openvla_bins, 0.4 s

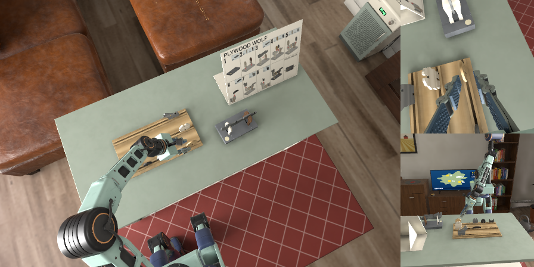R -71 55 1062, 46 1 89, 43 87 -24, 30. Base. Camera 1153, 0 -26 -96

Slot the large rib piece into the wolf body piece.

130 126 159 127 129 128 30 128 128 128
